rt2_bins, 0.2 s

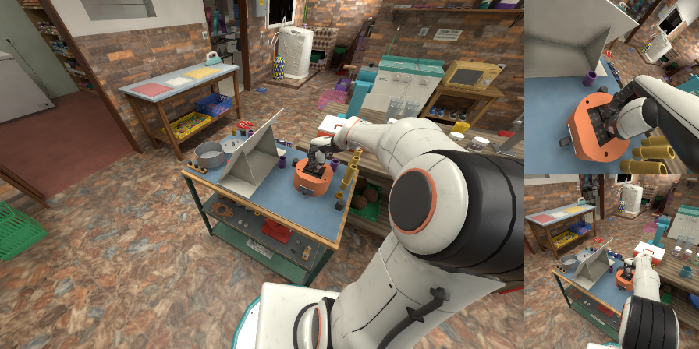R 641 2 126, 2 -1 -100, 96 29 1, 2, tips 21 53 176, 34 74 178, 8 78 179, -14 61 80, -31 59 72. Base. Camera 22 167 666, 70 9 -71, 13 -99 0

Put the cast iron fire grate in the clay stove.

0 127 128 124 128 126 128 255 128 128 128 128 128 128 128 128 128 128 128 128 128 128 128 128 128 128
